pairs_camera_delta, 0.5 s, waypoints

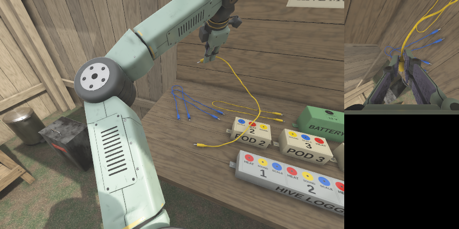R 141 -229 588, 6 30 95, 32 90 -31, 11. Base. Head 0 40. Camera 501, 0 -77 -64

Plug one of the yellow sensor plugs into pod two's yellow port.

position x=+2 y=-59 z=+69 rotation rx=+12.7 ry=+2.1 rz=-21.1 grip=-11
